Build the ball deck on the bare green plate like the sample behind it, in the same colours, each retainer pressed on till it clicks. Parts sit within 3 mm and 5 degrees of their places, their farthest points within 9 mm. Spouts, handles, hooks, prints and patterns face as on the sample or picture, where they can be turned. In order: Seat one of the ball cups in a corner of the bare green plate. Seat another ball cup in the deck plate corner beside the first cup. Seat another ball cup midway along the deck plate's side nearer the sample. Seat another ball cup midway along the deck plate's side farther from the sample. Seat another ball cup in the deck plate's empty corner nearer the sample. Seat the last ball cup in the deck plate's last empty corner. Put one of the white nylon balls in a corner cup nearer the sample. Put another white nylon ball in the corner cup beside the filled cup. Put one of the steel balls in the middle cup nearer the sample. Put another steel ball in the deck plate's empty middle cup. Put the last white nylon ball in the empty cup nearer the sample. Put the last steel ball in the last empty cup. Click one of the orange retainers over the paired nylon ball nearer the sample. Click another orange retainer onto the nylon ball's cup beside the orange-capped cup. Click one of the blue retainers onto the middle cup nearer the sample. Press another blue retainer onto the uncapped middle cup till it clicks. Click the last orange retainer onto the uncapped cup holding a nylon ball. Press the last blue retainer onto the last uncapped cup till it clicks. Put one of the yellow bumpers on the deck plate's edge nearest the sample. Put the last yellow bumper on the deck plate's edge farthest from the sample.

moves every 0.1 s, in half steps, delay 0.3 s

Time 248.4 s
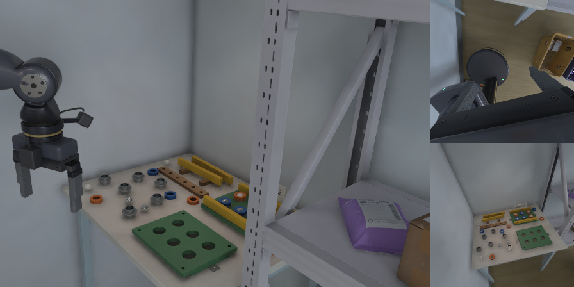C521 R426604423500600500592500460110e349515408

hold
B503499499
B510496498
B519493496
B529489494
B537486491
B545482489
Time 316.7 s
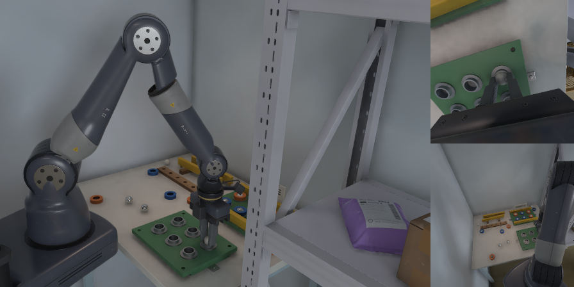C521 R502665486500600500565500424028e464532478

hold
R500482500
R500450500
R501420502
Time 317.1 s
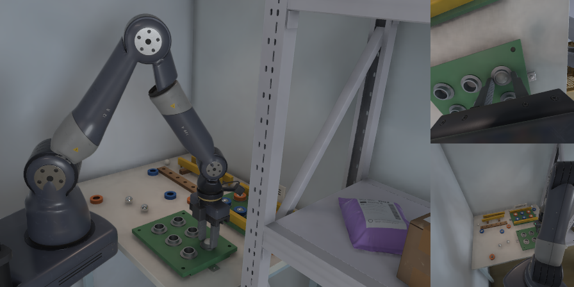C521 R502666486500600500565500424037e464532478

R502402506500498500500
R508406526500496500500
R521424556500496500500
R532452580500496500500
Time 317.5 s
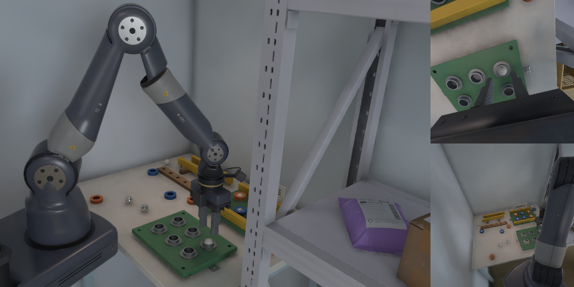C521 R502654486500600500565500424037e456527476

R539476594500496500500
R541492600500496500500
R539498601500496500500
R539500601502496499500
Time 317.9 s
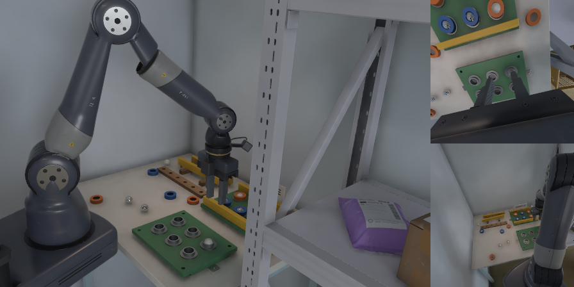C521 R507639500500600500567500426037e448523478

R540500599502496499500
R540500599503496501500
R540500599501496502500
R538500600500496500500
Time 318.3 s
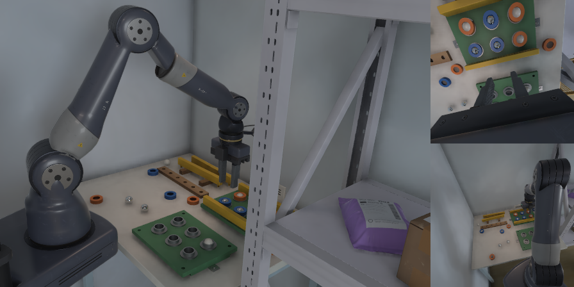C521 R516639522500600499570499428037e455529489

R538500600502496499500
R540498599502496499500
R540498599502496499500
R540502599502496499500
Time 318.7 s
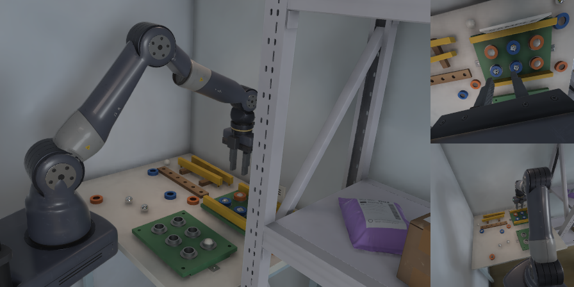C521 R525639544500600499572500430037e463539501

R540506599502496499500
R532528580502496499500
R518566548502496499500
R509588521502496499500
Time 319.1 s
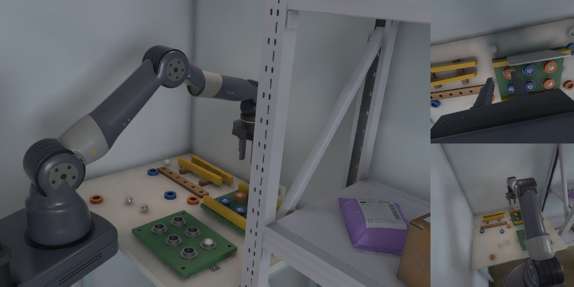C521 R534639566499600499574500433037e470554514

R503590505502496499500
R500570500502496499500
R499542498
R499516498502498499500
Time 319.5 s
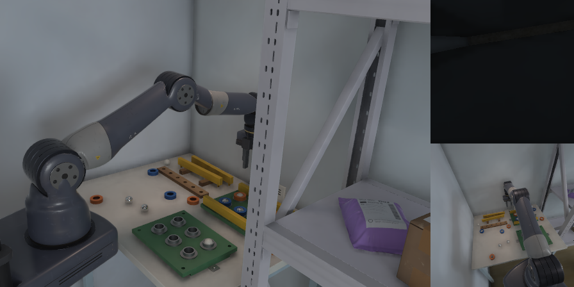C521 R537654576499600500576500435037e476572522

hold
R502498499
hold
R499498498
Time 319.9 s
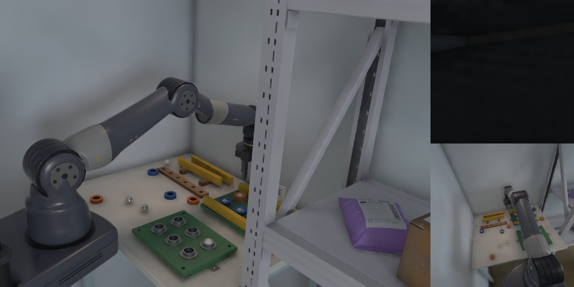C521 R537663576500600500577500436037e477576523

hold
R499502498
R501520497
R501538497
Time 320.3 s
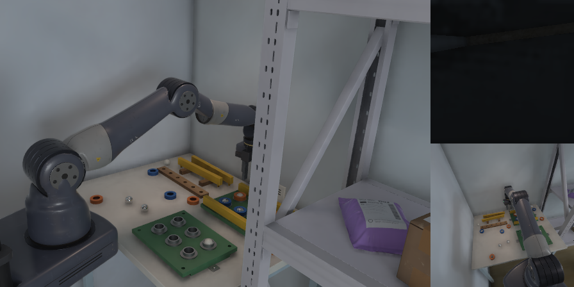C521 R538663576500600500577500436037e477576523

R501540497
R499530498
R499514498
hold
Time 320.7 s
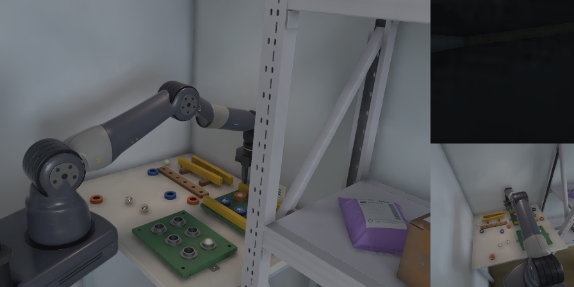C521 R538669576500600500577500436037e478579524

hold
hold
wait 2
R499496498
hold
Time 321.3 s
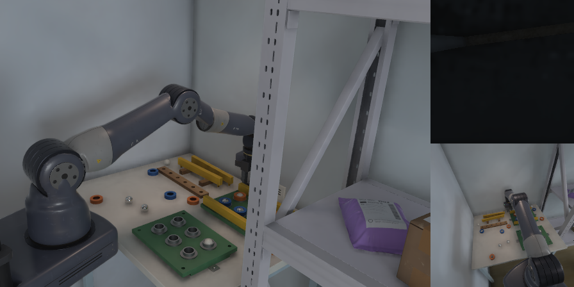C521 R538672576500600500577500436037e478581524

hold
hold
R499498498500500500463
hold
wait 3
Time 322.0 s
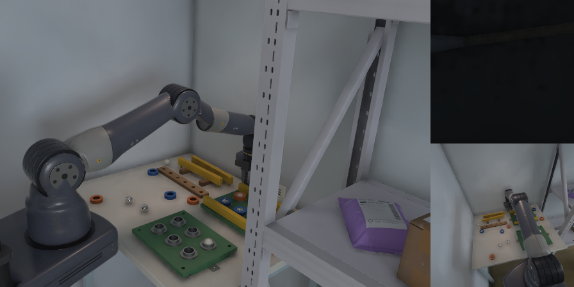C521 R538671576500600500577500436037e478581524

hold
R499484498
R499456498
R499426498
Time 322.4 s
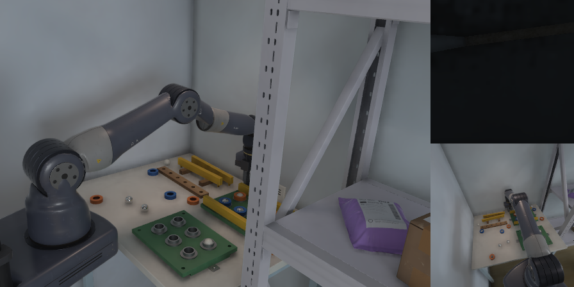C521 R538671576500600500577500436023e478581524

R499406498500502500500
R492402484
R480414463498504501500
R470438438
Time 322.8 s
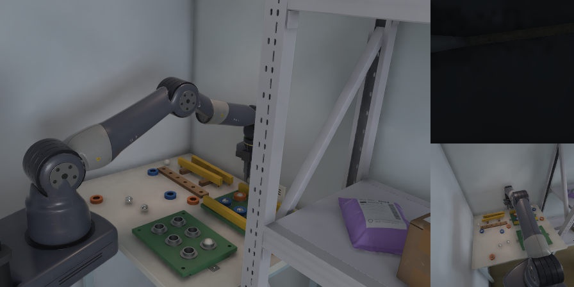C521 R538660575500600501577500436023e477576523

R462470417500504500500
R455488405500504500500
R453496404498504501500
R452500402498504501500
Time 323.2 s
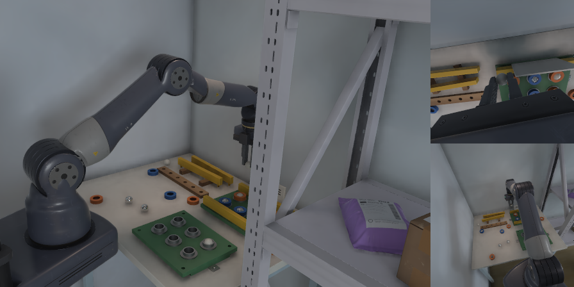C521 R534645568500600500576500435023e472560517

R453500404
R453498401500504500500
R453498401
R453498404498504501500
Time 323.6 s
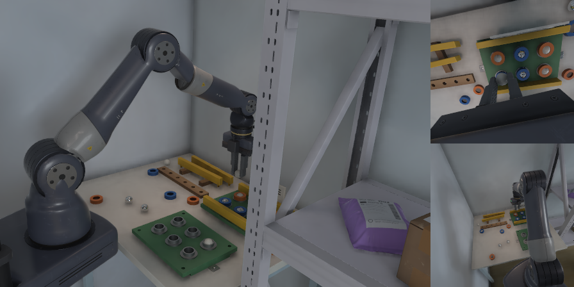C521 R523644545500600500573500432023e465542505

R454498406498504501500
R454500403500504500500
R454500403500504500500
R454498406498504501500
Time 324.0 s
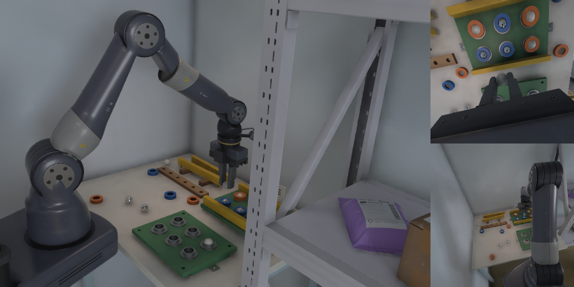C521 R513644524500600500571500430023e457532493

R454498406498504501500
R454500403
R454504403498504501500
R456514409
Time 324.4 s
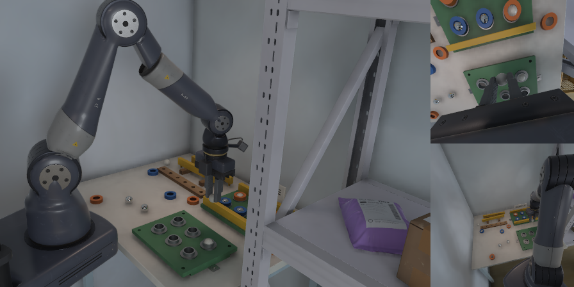C521 R503644503500600501569500428023e450525483

R459532414499504498500
R470552433499504498500
R484568465498504501500
R495562489
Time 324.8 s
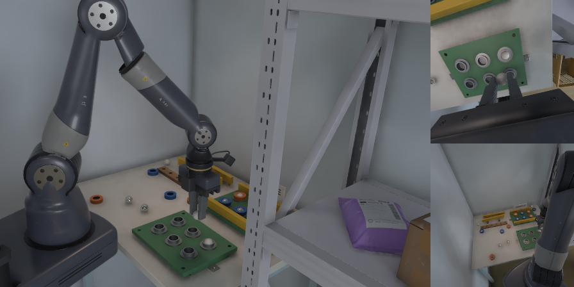C521 R493646482500600501568500426023e443521474

R499538498500502500500
R500516500
hold
R500500500
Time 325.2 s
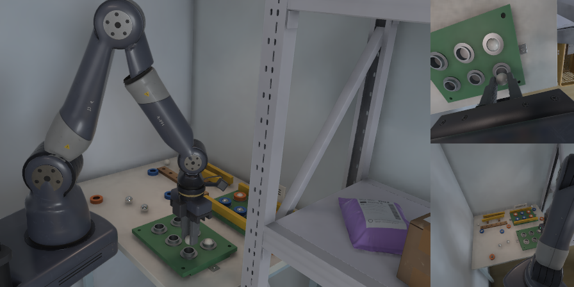C521 R490658475499600500566500425023e452524471

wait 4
R500500500
hold
hold
R498510501
R497518502
R497520502
R498518501
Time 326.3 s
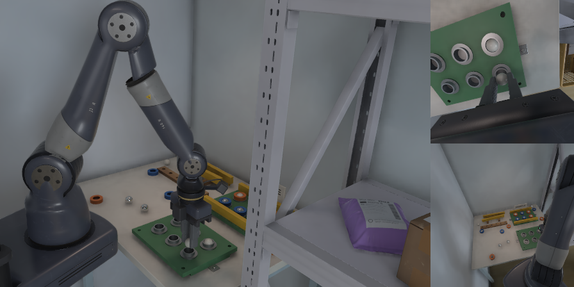C521 R490660475500600500565500424023e454525471

R500514500
R500510500
R500506500
hold
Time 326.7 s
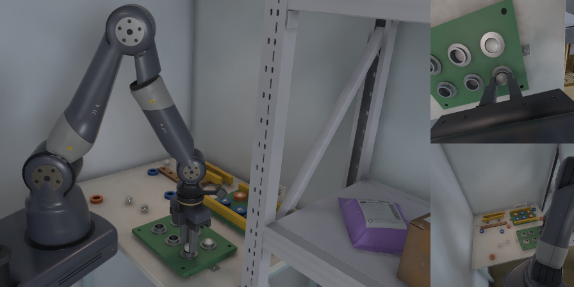C521 R490664476500600500565500424023e458528472

hold
R498502501500500500514
hold
hold
hold
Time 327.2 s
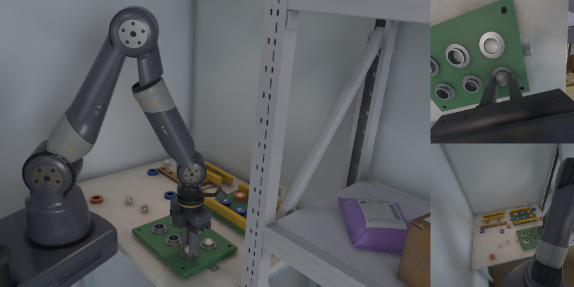C521 R490665476500600500565500424023e459528472

R504484502
R513456506
R534444518
R562450535501500497500
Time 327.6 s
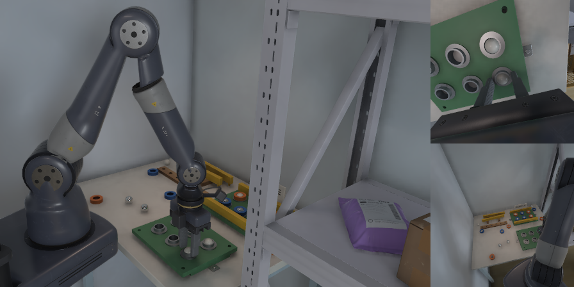C521 R490666476500600500565500424037e459529472

R582468546502500496500
R589484551503500498500
R593494553503500498500
R593498553504500495500
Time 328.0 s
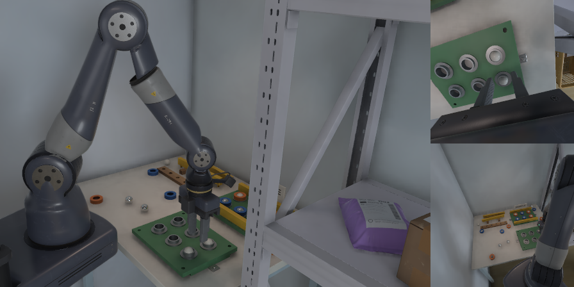C521 R497656480501600500565500424037e453525473

R592500554504500495500
R592500554504500495500
R592500551504500495500
R592498551504500495500
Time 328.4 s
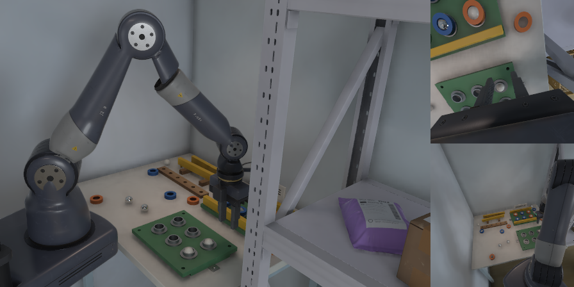C521 R518654491503600503565500424037e462531478

R591498553504500495500
R591500553504500495500
R592500551504500495500
R592498551504500495500
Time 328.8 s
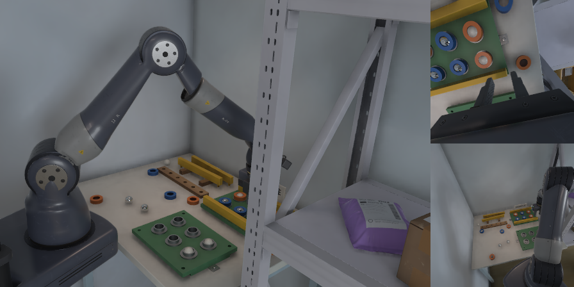C521 R536654502505600505565500424037e473541484

R593500553504500495500
R592504554504500495500
R586516549504500495500
R573532540504500492500
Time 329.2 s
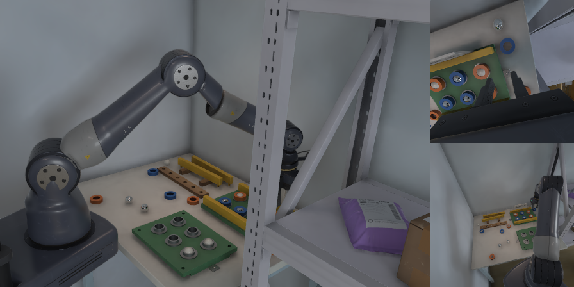C521 R559654515508599507565500424037e483554489

R551538529
R524528515504500495500
R508514504
R502504499
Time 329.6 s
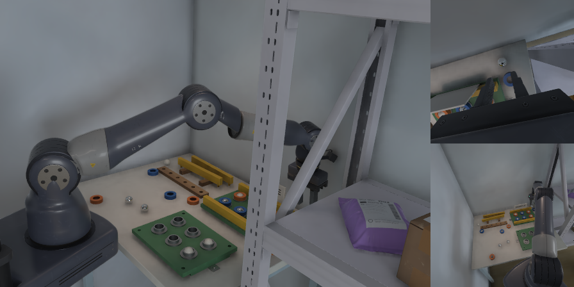C521 R577658526511599510565500424037e494577494

hold
hold
hold
hold
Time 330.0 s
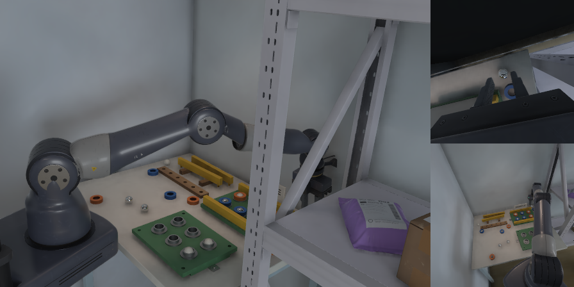C521 R581663528513599511565500424037e496584495

hold
R496496498
hold
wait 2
R500520500
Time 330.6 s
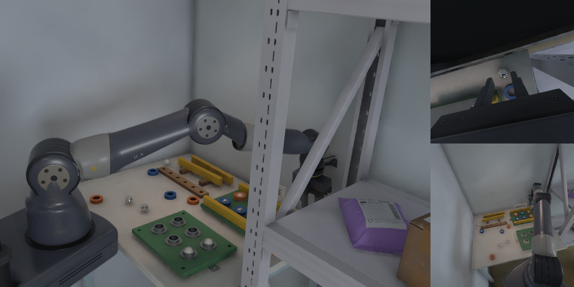C521 R581663528513599511565500424037e495583495

R503542501
R501544502
R500528500
R498512501
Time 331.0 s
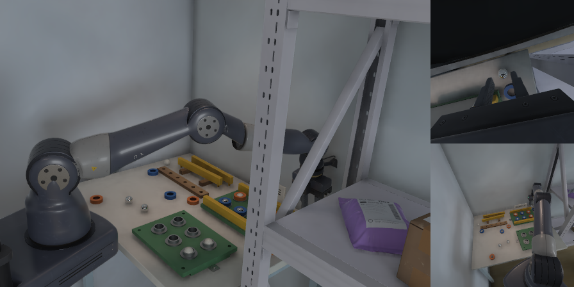C521 R581664528513598511565500424037e496584495

hold
hold
R499498498
R499498498500500500463
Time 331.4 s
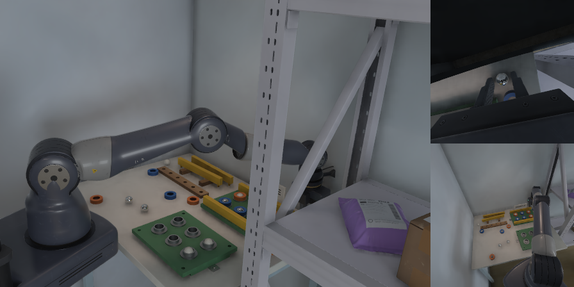C521 R581671528513599511565500424037e497589495

hold
hold
hold
R497492499
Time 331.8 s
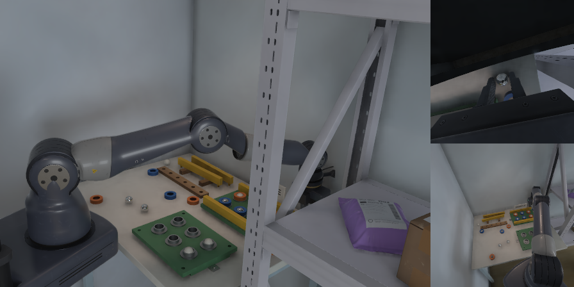C521 R581672528513599511565500424026e497590495

R497470499
R496444498
R480424492
R459420486498500501500
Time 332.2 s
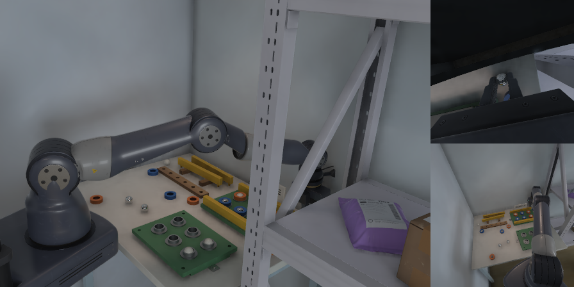C521 R581671528513599511565500424023e497589495

R432442478498500504500
R410474474496500505500
R400490469496500505500
R397496468496500505500
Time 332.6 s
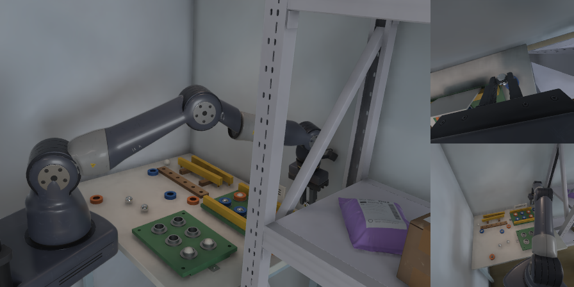C521 R575655526513599511565500424023e493574494

R398500467496500505500
R400500469496500505500
R397498468496500505500
R397498468496500505500
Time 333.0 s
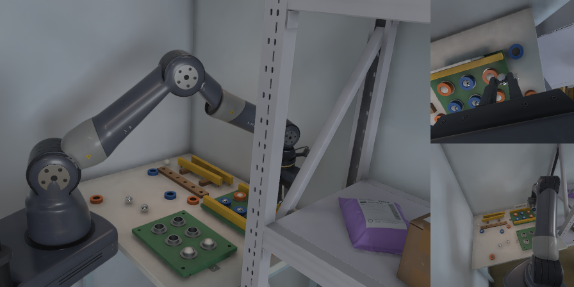C521 R557654520510599509565500424023e482553491

R398500467496500505500
R401500467496500505500
R401498467496500505500
R400500469496500505500
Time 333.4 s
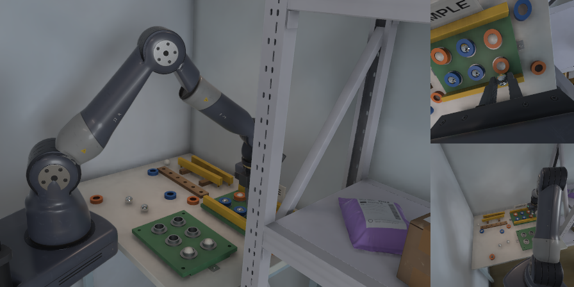C521 R532654512507600506565500424023e470540488

R400502469496500505500
R402506469498500504500
R412516472498500504500
R426526475496500505500
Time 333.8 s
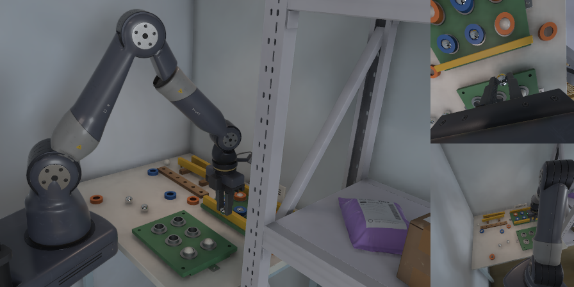C521 R510654505504600503565500424023e460531485

R454526485
R481520493499500503500
R494510499499500503500
hold
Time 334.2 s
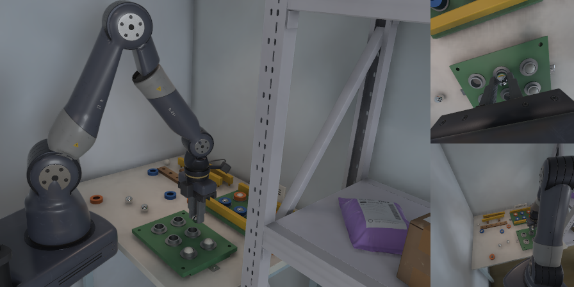C521 R493658500501600501565500424023e453526484

R500500500
hold
hold
hold
hold
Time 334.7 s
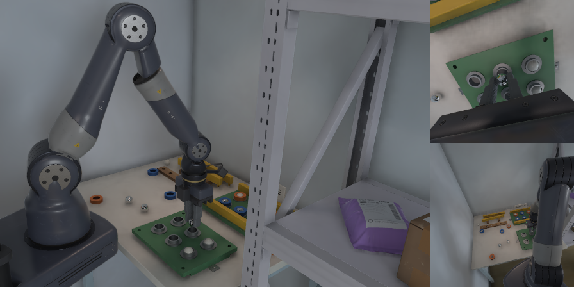C521 R491660499500600500565500424023e454527484

R502500499
hold
R500500500
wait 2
R499506498
R499514498
R497518499
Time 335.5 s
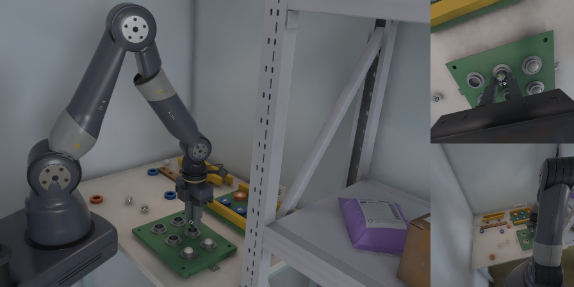C521 R491661499500600500565500424023e454527484

R497516499
R500514500
R500510500
R500504500
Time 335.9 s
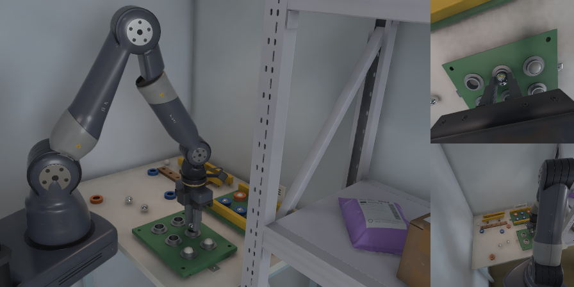C521 R491664499500600500565500424023e457529485

hold
hold
R499502498500500500514
hold
hold
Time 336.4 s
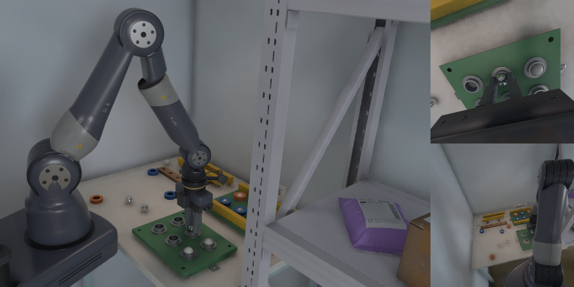C521 R491665499500600500565500424023e458530486

hold
R498490501
R497472502
R484464513
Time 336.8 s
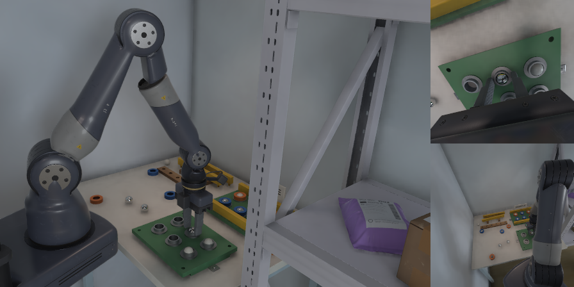C521 R491666499500600500565500424037e459530486

R467470529
R449480549
R432492564
R422498571
